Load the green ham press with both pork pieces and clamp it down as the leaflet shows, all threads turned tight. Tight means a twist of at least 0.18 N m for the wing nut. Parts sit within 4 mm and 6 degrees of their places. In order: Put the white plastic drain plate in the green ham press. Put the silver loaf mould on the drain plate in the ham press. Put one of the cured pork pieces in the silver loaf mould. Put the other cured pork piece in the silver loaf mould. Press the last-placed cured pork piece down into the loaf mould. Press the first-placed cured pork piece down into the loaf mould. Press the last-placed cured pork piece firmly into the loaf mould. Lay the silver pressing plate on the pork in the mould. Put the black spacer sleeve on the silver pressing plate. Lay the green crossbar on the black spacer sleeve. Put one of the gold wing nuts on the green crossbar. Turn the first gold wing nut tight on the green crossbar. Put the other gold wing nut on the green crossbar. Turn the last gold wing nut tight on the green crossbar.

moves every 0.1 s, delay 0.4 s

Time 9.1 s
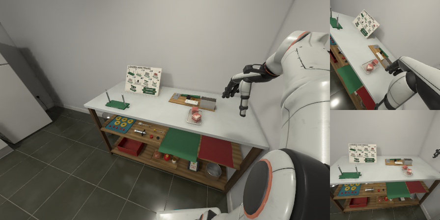C536 R583580368501600500496500600136t521485675i530648677m506649678r482650673l460647646e531537253

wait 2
Ri501500500m501500500r500485502l500497502
Ri503500500m502500500r501441491l502469509
Ri503500500m503500500r502417458l509424494
Rr503432425l510415454
Rr502471436l506448436
Rr501495468l501487452
R500500500l500501483
Rr501500497l501500495
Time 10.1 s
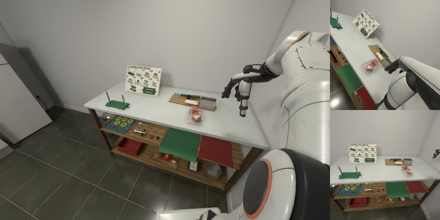C536 R584580368501600500496500600136t521485675i533648677m508649678r484571644l467585649e531537253

Rl501500497 B502501500
B508505499
Rl501501498 B515510498
Rl501501498 B523516497
B530520497
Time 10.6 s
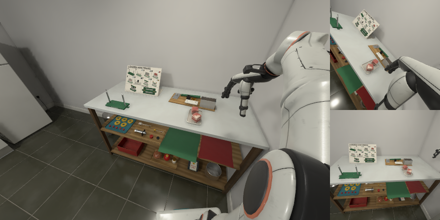C536 R584580368501600500496500600136t521484675i533648677m509649678r486557595l469554589e531537253

Rl500501499 B537524496
B543528496
B548531495
B552534494
B555536494
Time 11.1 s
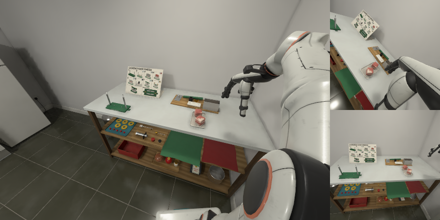C536 R583580368500600500496500600136t521484675i533648677m509649678r486557594l470555585e531537254

B557537494
B558538494
B558538493
B557537493
B555535494
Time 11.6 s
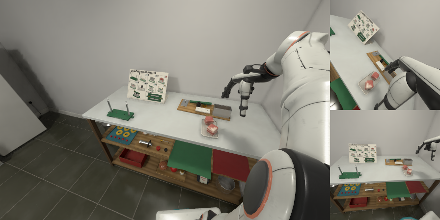C536 R584580368501600500496500600136t521484675i533648677m509649678r486557594l470556585e531537253

B552534495
B547531495
B542528495
B537524496
B531520497
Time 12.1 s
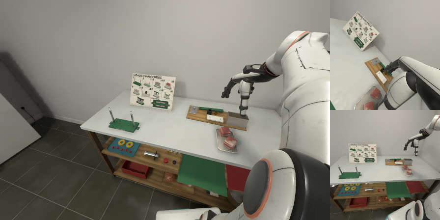C536 R584580368501600500496500600136t521484675i533648677m509649678r486557594l470556585e534537250

B524515497
B516510498
B508505499
hold
hold
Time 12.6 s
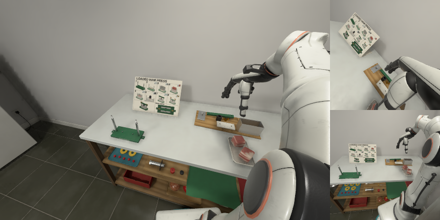C536 R584580368501600499496501600136t521484675i533648677m509649678r486557594l470556585e533537252

hold
hold
R502504502500501500500t500503501i501494501m500497500
R505511506500502499500t500509501i501488501m500491500
R510521511500503499500t500512501i500486500m500488500
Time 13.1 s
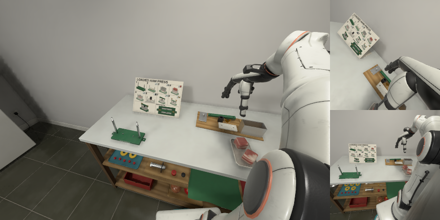C536 R583580368501600500496500600136t521484675i533648677m509649678r486557594l470556585e531537253

R515529515500505498500t500511500i500489500m500488500
R519537520500507498500t500511500i500489500m500488500
R521543523501508498500t500512500i500487500m500488500
R523547524501508498500t500513500i500488500m500488500
R523546525501508498500t500512500i500495500m500488500
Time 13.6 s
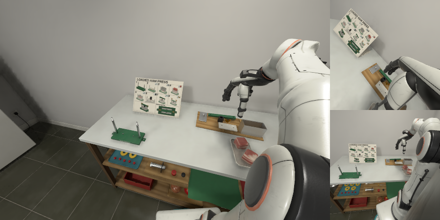C536 R587586372502600499499501600119t522495677i534634678m509638678r486557594l470556585e533537255

R523546525501508498500t500509500i500495500m500495500
R523546525502508498500t500503500m500495500
R523546524502508499500t500499500i500499500m500499500
R523545524502508499500t500507500i500497500m500495499r500500498l500500498
R521540521501507499500t500502500i500499500m500498500r499500500l500499500
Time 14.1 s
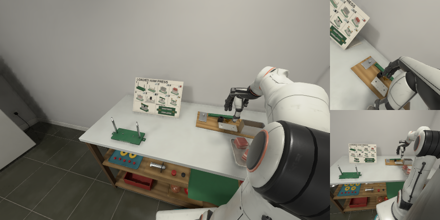C536 R599610384504600498514502599083t521514677i534618678m509619678r486557594l470556585e539538265

R517532517501506498500t500506500i500496500m500496500r499500500l500500499
R512523512502504498500t500498500i500501500m500500501r500500501l500500501
R507514507502503499500m500501500
R503505503
hold
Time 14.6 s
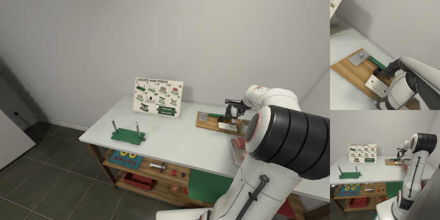C536 R611634397503600497527502596074t522519677i534614678m509615678r486557593l470555584e549542280

hold
hold
hold
hold
hold
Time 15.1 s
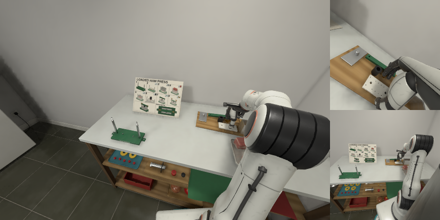C536 R613639400504600498531501595076t521518677i534615678m509615678r486557594l469555585e552544285

hold
R500498498
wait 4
R500501500
R501504500
R502505500
R502504500
R502504500500500499500
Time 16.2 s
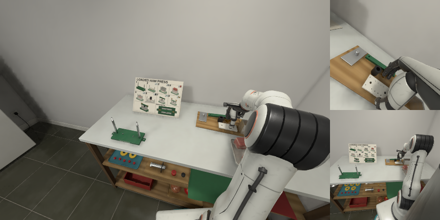C536 R614639400504600499531500595076t521518677i534615678m509615678r486557594l469555585e552544284

R501504500
R501504500
R501505500
R500505499
R499505499
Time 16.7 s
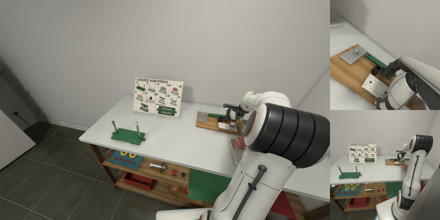C536 R615642400505600498531500595076t521518677i534615678m509615678r486557594l469555585e553544286

R499504499
R500505499
R500505499
R500504499
R500504499
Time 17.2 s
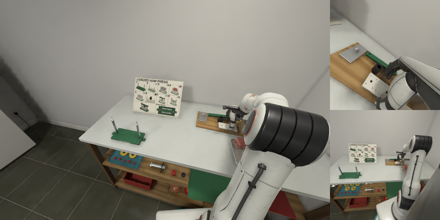C536 R615645400505600498530500595076t521518677i534615678m509615678r486557594l469555585e553545287

R500505499
R499505499
R499505499
R499505499
R500505499
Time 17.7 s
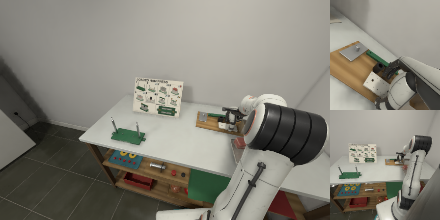C536 R615648400505600498530500595076t521518677i534615678m509615678r486557594l469555585e554545288

R500505499
R500505499
R499499499
hold
hold
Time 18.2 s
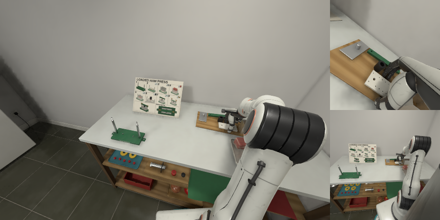C536 R615651400505600498531500595076t521518677i534615678m509615678r486557594l469555585e554546289

hold
hold
R500499499
Rt500503500i500498500m500498500
Rt500505500i500495500m500495500
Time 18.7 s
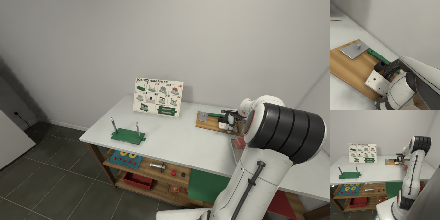C536 R615651400505600498531500595076t521518677i533615678m509615678r486557594l469555585e555546289

Rt500505500
R499498499t500504500i500495500m500495500
Rt500504500i500495500m500495500
R500497499t500504500i500495500m500495500
Rt500504500i500495500m500495500
R500497499t500504500i500495500m500495500
Rt499500500i500499500m501500500
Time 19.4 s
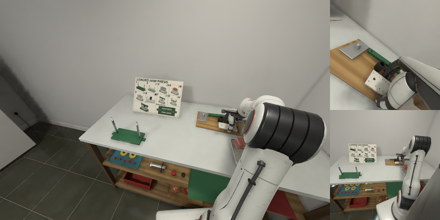C536 R615651400505600498531500595067t522522677i533611678m509611678r486557594l469555585e554546289

Rt500506499i500498499m500499499r500500499l501500499
Rt501512498i500496499m500496498r500500496l501501496
Rt501516497i499493499m500493498
Rt501514498r500500496l501501496
R499498499t501515498i499492499m500492499r500500496l501501497
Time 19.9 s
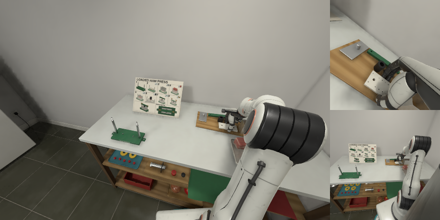C536 R615650400505600498531500595057t521525677i534604678m509604678r486557594l469555585e554546288

R499493499r500500496l501501497
R499486498r500501496l500501497
R497476496500499501500r500501496l500501497
R493466492500498501500
R484461487500497500500r499501496l500501497
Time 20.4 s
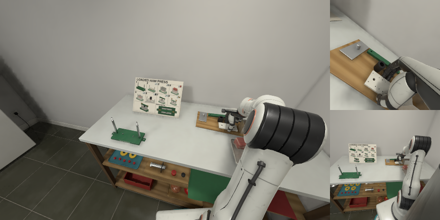C536 R615650400505600498531500595055t522528676i533604678m509604678r486557588l470557579e554546288

R474461484500497500500
R462468485
R453477488499498501500r500502499l500500498
R445485492499498501500
R440489496
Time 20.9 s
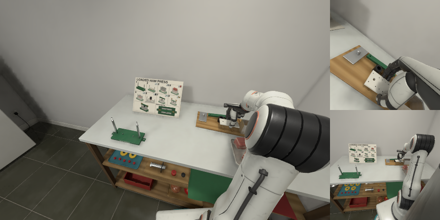C536 R612637397505600499528500596055t522528677i534604678m509604678r486558582l470559575e550542282

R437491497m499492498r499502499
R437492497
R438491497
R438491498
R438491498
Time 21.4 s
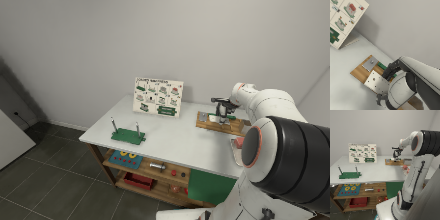C536 R590626392505600499525499597055t522528677i534604678m509604678r486560580l469559572e539538267

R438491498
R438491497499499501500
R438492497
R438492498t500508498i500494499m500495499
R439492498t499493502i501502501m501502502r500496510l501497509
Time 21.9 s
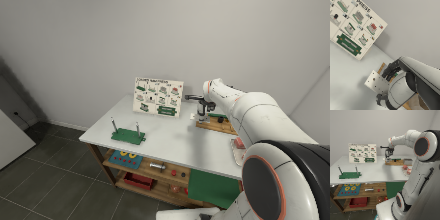C536 R553621392505600499525499597055t522528677i533604678m508604678r485561579l469559572e534537258

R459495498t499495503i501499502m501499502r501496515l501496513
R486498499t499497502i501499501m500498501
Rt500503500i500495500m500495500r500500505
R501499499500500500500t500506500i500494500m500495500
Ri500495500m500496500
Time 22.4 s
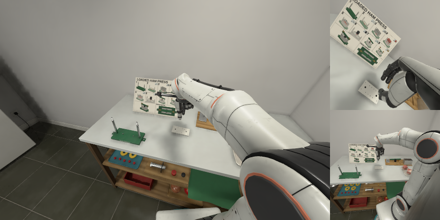C536 R520616391506600499525500597030t522543674i533595677m509595676r485560582l469558574e534537258

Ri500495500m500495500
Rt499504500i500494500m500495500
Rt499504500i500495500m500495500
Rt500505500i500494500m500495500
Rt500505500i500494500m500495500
